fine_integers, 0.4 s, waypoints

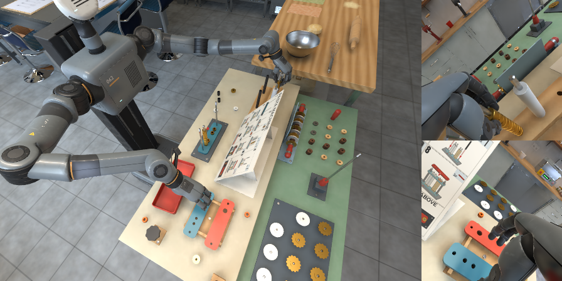R 624 -280 132, 0 -1 -100, 100 0 0, 70, tips 17 3 124, 28 90 125, 6 90 124, -16 90 121. L 737 449 143, -1 0 -100, -99 12 1, 13, tips 16 -33 122, 25 -63 124, 6 -62 123, -14 -59 121. Base. Camera 799 -430 857, -27 46 -85, 89 44 -5
62379,-27992,13245,22248,22155,-131,7008,1668,341,12352,2752,9000,12455,560,8999,12432,-1650,9049,12093,73654,44882,14261,20832,-23477,-94,1283,1590,-3346,12246,2498,-6316,12446,560,-6241,12347,-1363,-5885,12099,0,0,0

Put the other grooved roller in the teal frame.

62352,-28031,13259,22247,22154,-125,6986,1664,350,12355,2768,8977,12457,560,9033,12430,-1691,9054,12093,73575,44879,16149,20838,-23483,-96,0,1990,-4646,11846,2403,-5266,12130,560,-6073,12286,-1422,-5931,12101,0,0,1
